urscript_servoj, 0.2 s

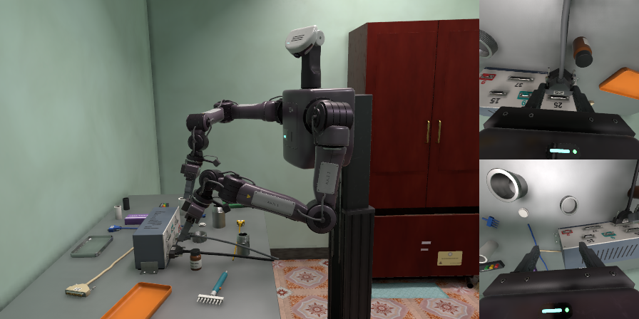R joints 90 41 -95 106 -76 -13 166, 507 -137 171, 24 5 -97, 20 97 10, 79. L joints 5 5 -16 108 -18 -81 25, 538 101 104, 49 -9 -87, 19 98 0, 54. Torso joints 773. Base. Camera 546 1243 566, -17 -97 -19, -98 18 -3
servoj([1.5726, 0.7179, -1.6546, 1.8492, -1.3318, -0.2237, 2.8942]) # right
rq_move(72) # right
servoj([0.0877, 0.0807, -0.2743, 1.8873, -0.3223, -1.4214, 0.4312]) # left
rq_move(130) # left
set_torso([0.773])
set_base([0.000, 0.000, 0.0000])

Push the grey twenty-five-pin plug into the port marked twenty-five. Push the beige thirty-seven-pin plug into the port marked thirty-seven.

servoj([1.5839, 0.7207, -1.6713, 1.8490, -1.3222, -0.2162, 2.8919]) # right
servoj([0.0984, 0.0896, -0.2854, 1.8627, -0.3154, -1.4004, 0.4370]) # left
rq_move(153) # left
set_torso([0.775])
